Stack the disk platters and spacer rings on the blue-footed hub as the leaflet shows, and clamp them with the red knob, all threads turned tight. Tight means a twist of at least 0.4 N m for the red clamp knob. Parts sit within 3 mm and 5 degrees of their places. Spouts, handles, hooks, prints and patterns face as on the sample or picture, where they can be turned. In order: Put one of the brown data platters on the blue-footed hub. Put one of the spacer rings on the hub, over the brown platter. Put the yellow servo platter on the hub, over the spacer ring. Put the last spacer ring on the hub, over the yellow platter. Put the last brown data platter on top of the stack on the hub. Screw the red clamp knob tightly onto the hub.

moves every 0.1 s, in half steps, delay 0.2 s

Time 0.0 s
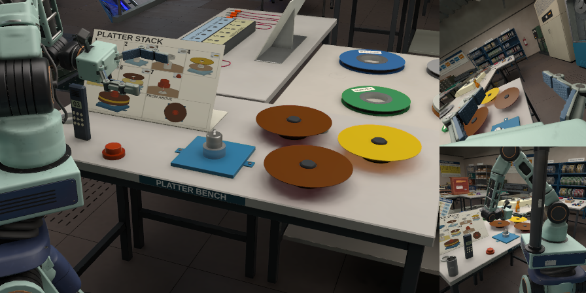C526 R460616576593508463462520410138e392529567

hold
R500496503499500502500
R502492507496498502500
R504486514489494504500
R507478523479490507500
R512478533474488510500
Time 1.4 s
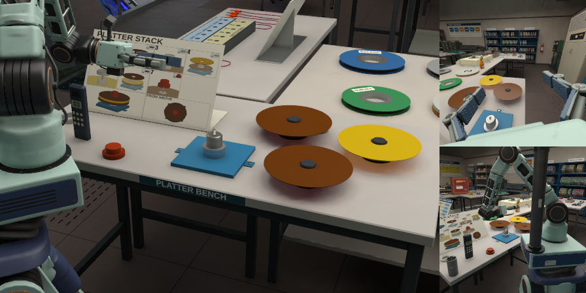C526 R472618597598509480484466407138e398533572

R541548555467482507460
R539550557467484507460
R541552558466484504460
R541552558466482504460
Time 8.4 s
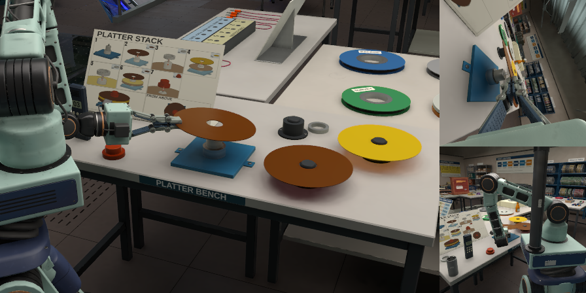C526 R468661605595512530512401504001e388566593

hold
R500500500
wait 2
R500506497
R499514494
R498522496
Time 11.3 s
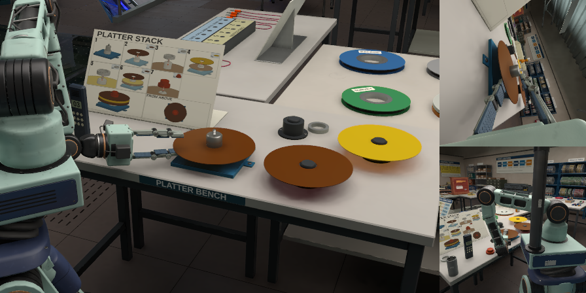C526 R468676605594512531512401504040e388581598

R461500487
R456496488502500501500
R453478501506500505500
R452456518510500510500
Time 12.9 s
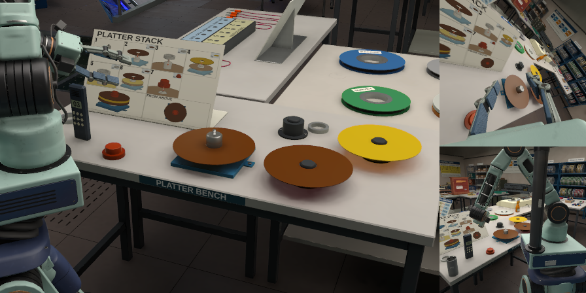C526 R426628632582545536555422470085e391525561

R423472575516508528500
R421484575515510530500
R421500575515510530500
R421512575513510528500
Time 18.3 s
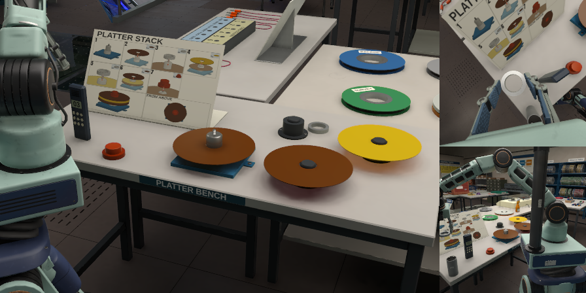C526 R379632667532590528566500425062e397535574

R574446449
R583458446497498500500
R588468447
R589476448
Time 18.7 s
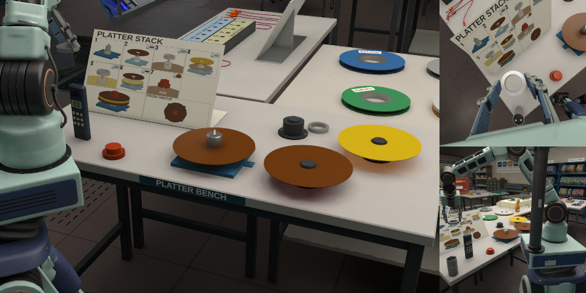C526 R393618657531590530568501427062e406522559

R592484445498500499500
R590488447
R595492447500500500500
R594496449
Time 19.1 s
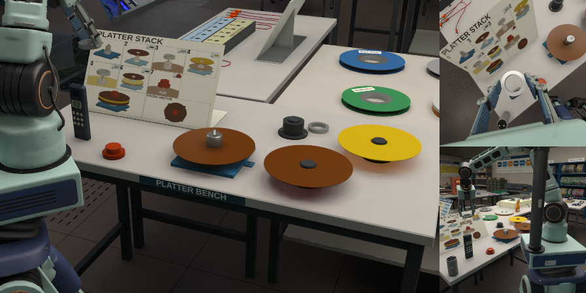C526 R413613645531591529569500427062e411515544

R595500447
R594502449498500499500
R594504449
R592506451
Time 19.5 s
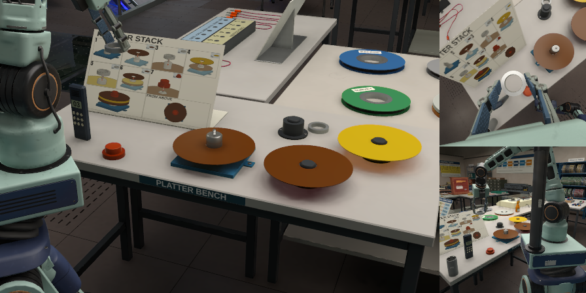C526 R433613634530590530569501427062e412511532

R594510452
R594514452
R596518453500498500500
R594522455
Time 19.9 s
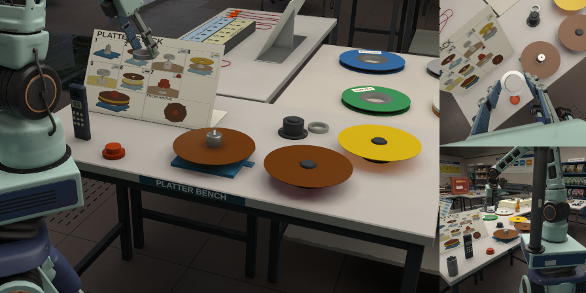C526 R454614623531590529569500428062e413510526

R592528458
R589538461498498499500
R586552468
R579566478500496500500
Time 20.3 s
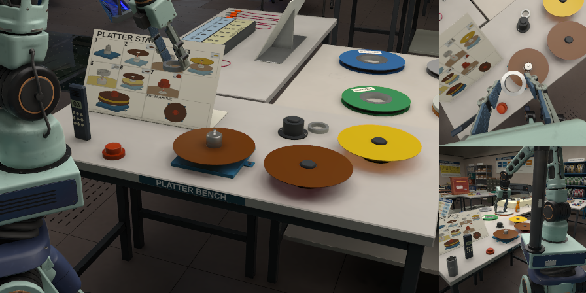C526 R474620613530591530570500428062e419511526

R559582493
R542592505501496498500
R527596514500496497500
R520594516500496497500
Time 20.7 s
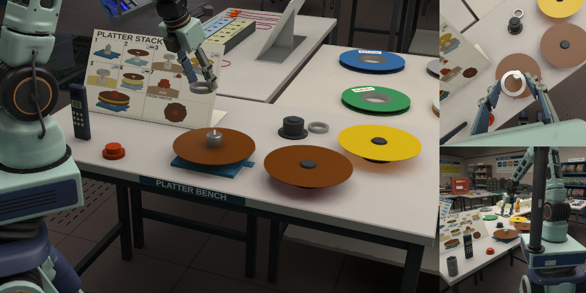C526 R489636609529591530572500430062e432516534

R516582515501496498500
R511566511500496500500
R505542507
R502522504
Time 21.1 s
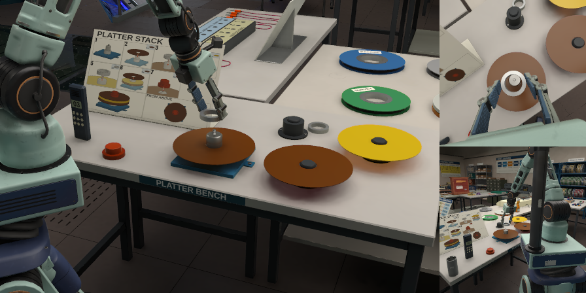C526 R494655612529591531574500433062e442524546

R499510502
hold
R498502499
R498502499
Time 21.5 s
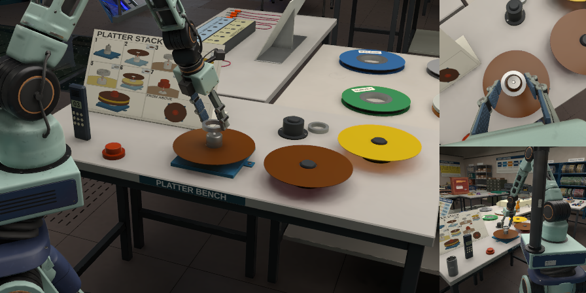C526 R494660613529591531574500433062e442526549

hold
hold
hold
R503506502
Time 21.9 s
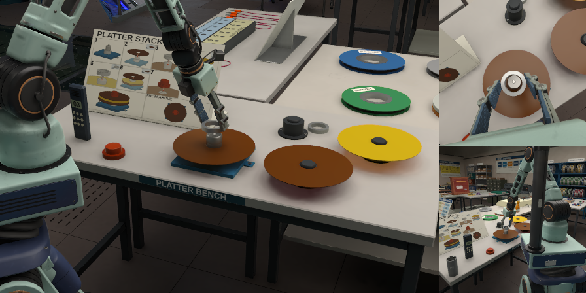C526 R494660613529591531574500433062e442526549

R505512504
R503518502
R502520501
R500522500
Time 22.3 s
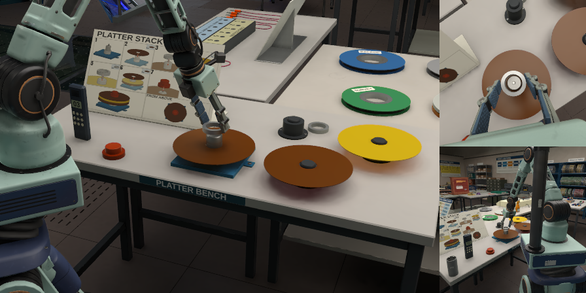C526 R495663613528591531574500433062e443528551

R500524500
R500530500
R499532502
R500528500
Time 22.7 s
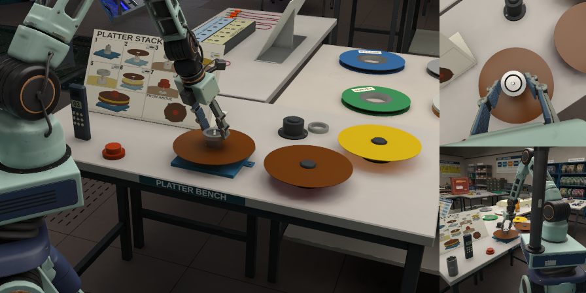C526 R495668613528591531574500433062e444531555

R500518500
R500510500
hold
hold
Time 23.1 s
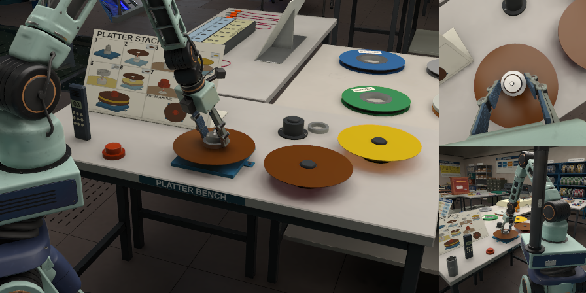C526 R495673613528591531574500433062e445533559

R500500500502500501515
hold
hold
hold
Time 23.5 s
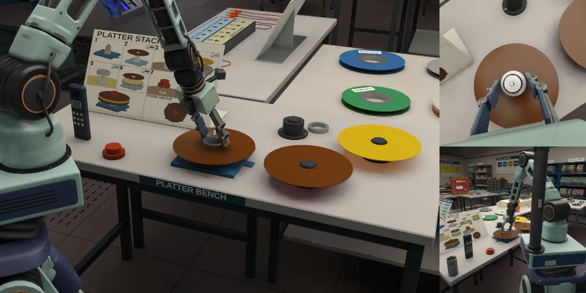C526 R495673613528591532574501433069e445533558

hold
hold
R498490499
R497476498
R497458495504502498500
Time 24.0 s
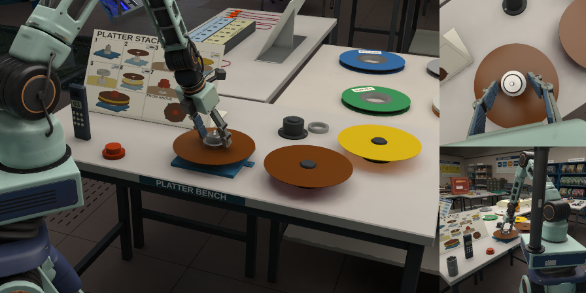C526 R495673613528591532574500433078e445533558

R497448495508504499500
R497438498517510498500
R498434499524514499500
R497442500524514501500
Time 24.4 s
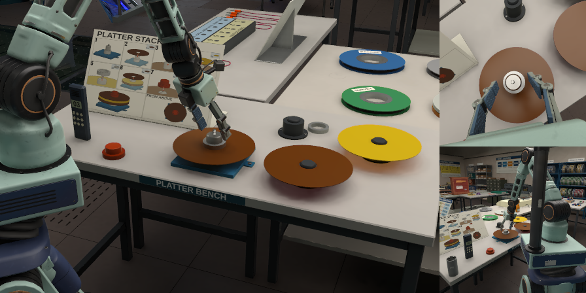C526 R494663613530589535573503431078e441526551

R500456500519510502500
R502472501514506501500
R499482502510504500500
R500492500
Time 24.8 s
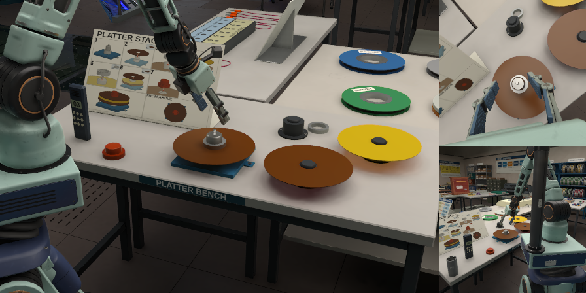C526 R494652612533582546566514426078e437521543

hold
hold
hold
hold
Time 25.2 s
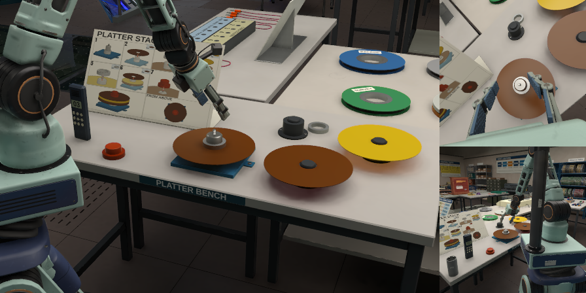C526 R494650612534581548565517426078e437520542

B504497500
B511491500
B519484500
B526478500
B532474500
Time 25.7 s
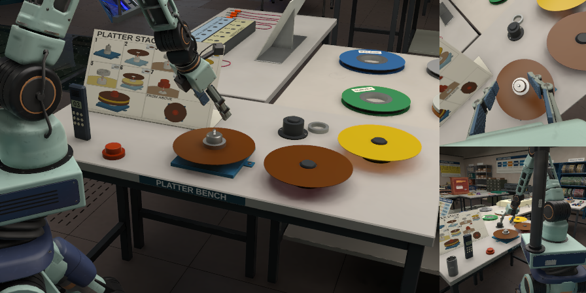C526 R497650612534581548565517426078e442520541

B537470500
B541467500
B543465499
B542465499
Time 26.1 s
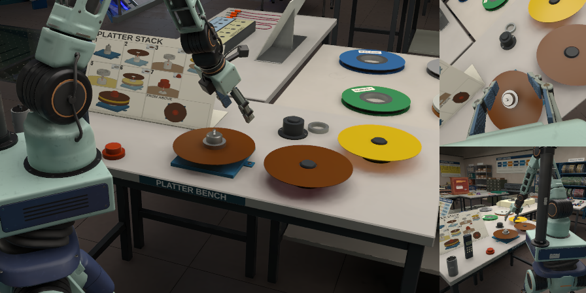C526 R516650607534581548565517426078e462520536

B541466500
B539468500
B535471500
B530475500
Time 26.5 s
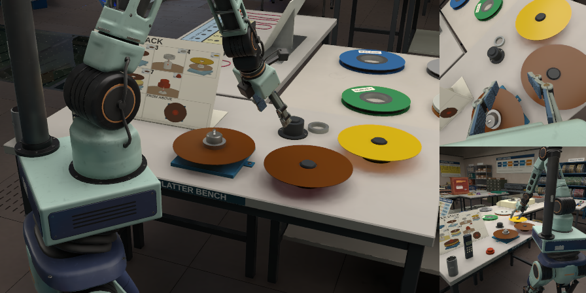C526 R539650601534581548565517426078e484520531

B523481500
B516487500
B508493500
hold
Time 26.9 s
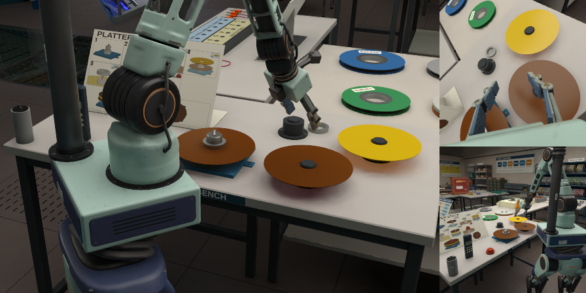C526 R554650598534581548565517426078e498520527

hold
hold
hold
hold
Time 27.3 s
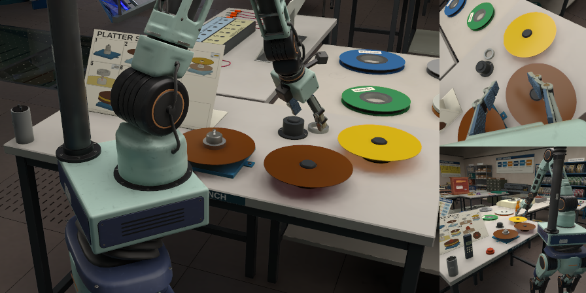C526 R555650597534581548565517426078e499520527

R504494498500500500469
R511486493
R521478486
R530480481504502501500
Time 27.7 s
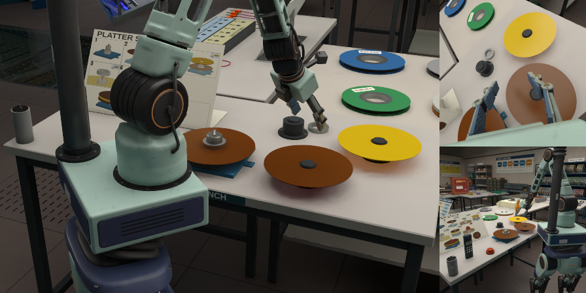C526 R556649597534581548565517426075e499520525

R552498472518506504500
R572518467528510507500
R580532463531512509500
R577538467534512512500
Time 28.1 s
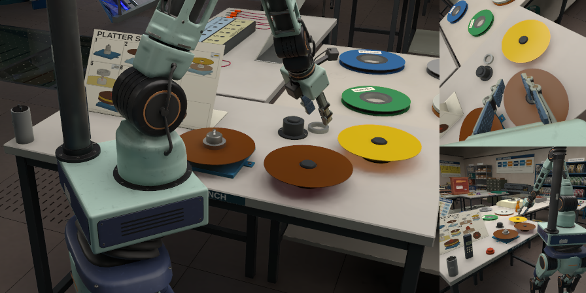C526 R565647592534577553563524426047e510522516

R576540468536512513500
R576542468536510513500
R571542472534508514500
R564540474534506519500
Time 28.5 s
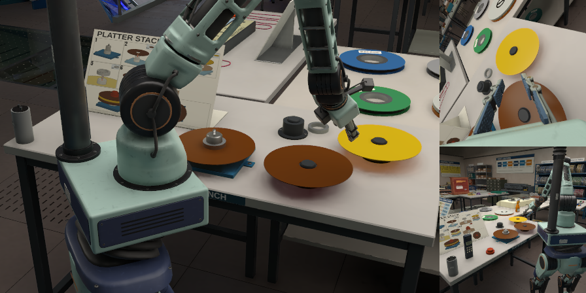C526 R582655585533565568553547429047e531536502

R557536476532506520500
R553534478532504520500
R546530483532502520500
R541528484531502522500
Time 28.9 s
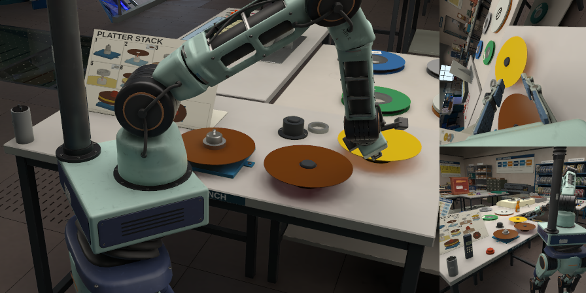C526 R595663579529550582541570442047e545555487

R533526488529502525500
R525522494529500525500
R517518498526498525500
R511516499525496527500
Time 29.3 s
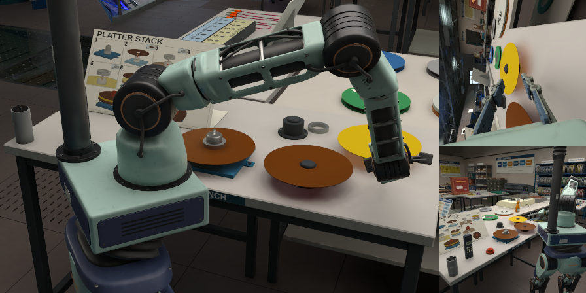C526 R603669576521535591527588460047e552573482

R509514502525496527500
R508514503525496527500
R505514507520496523500
R504512511515496517500
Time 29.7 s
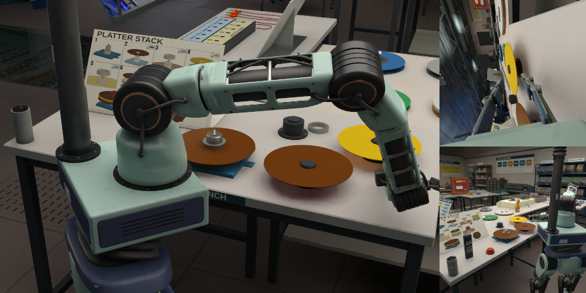C526 R606672576513520597509597479047e555587483

R503506515508498509500
R502504517
R502502514
R502502507
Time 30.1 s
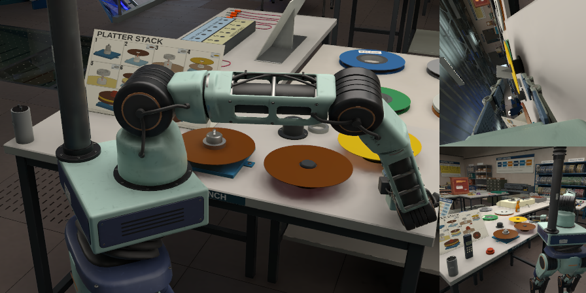C526 R606675578508512599499599488047e556595485

hold
R500500500
hold
hold
R503496510
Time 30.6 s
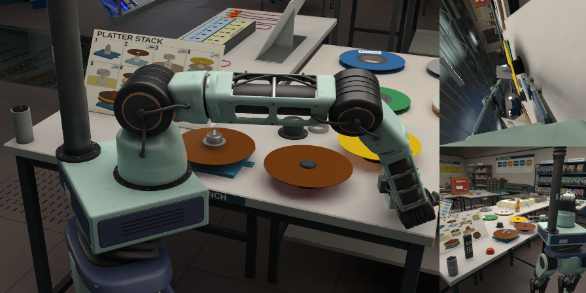C526 R607675580508512599499599488047e556595486

R504494524
R506496535
R503500538
R503500535
R503500525
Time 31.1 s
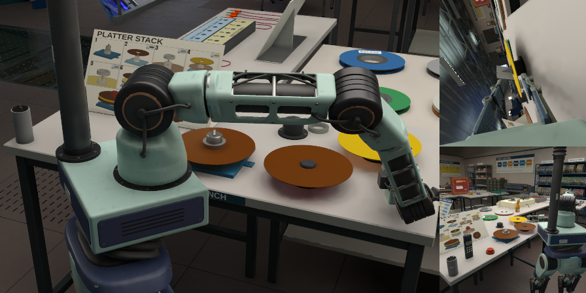C526 R608674585508512599499599488047e556596490

R500500513
hold
hold
R500500500500500500460
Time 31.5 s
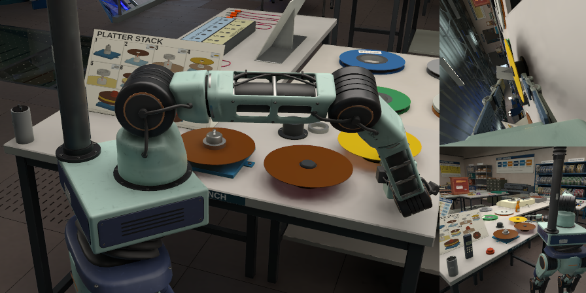C526 R608674590508512599499599488047e556596492

R500500500500500500460
R500500500500500500460
R500500500500500500461
hold
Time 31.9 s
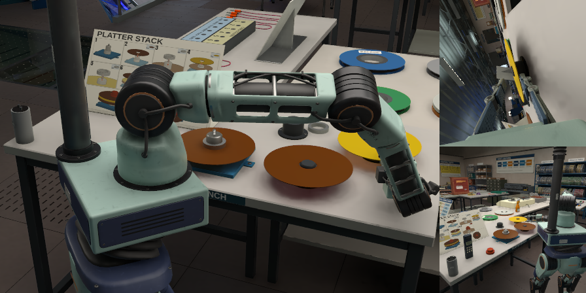C526 R608674590508512599499599488027e556596492

hold
hold
hold
hold
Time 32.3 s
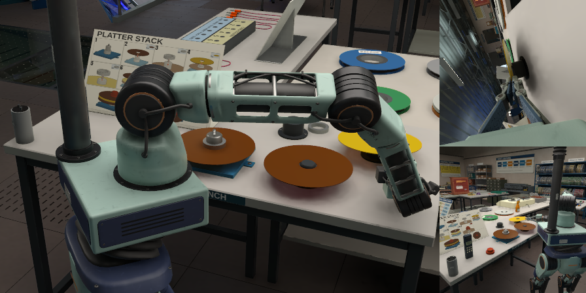C526 R608674590508512599499599488001e556596492

hold
R500488500
R496474499
R480460500500498500500
R458452498503496500500
R430452498503492500500
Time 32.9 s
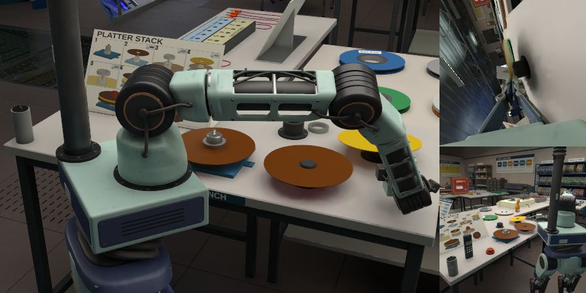C526 R607671590508513599499599487001e556590491

R407456498503490500500
R394464498503490500500e488452470
R390474497503490500500
R390482495503490500500
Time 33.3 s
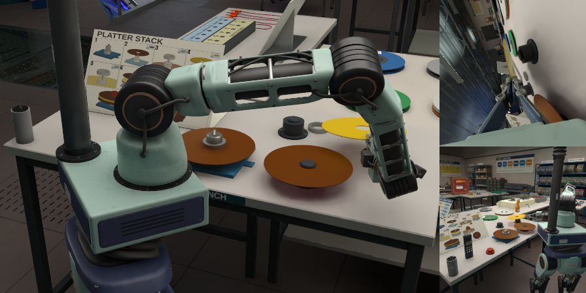C526 R591661590504513599500599487001e553577485

R388484496504490501500
R386486497503490502500
R386490497502490501500
R387492498503490500500
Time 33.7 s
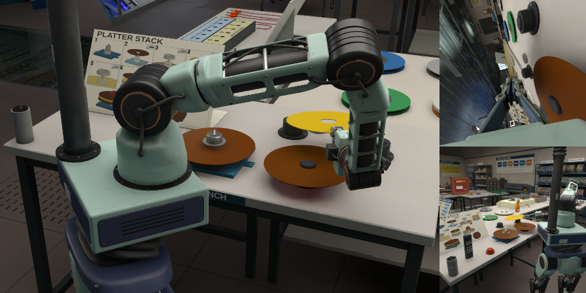C526 R567657589498512599500599488001e551570481

R388492496503490500500
R387492495503490500500e498504486
R387492495502490501500
R386496497502488501500
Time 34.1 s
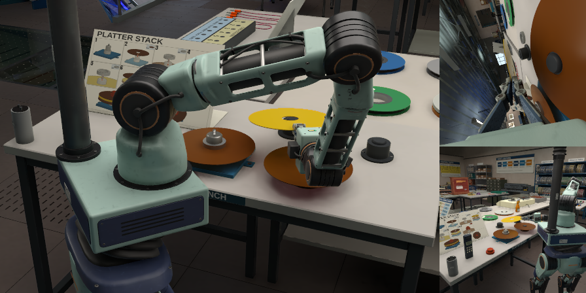C526 R543656588493512599501599488001e550569479

R388500496503488500500
R391508496503486500500
R398514494502484501500
R417524496502486501500
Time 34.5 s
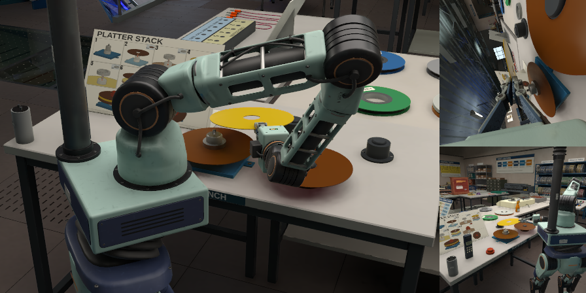C526 R519655587486511598502599489001e551573479

R440530496502488501500
R468528498
R490520500
R500512500
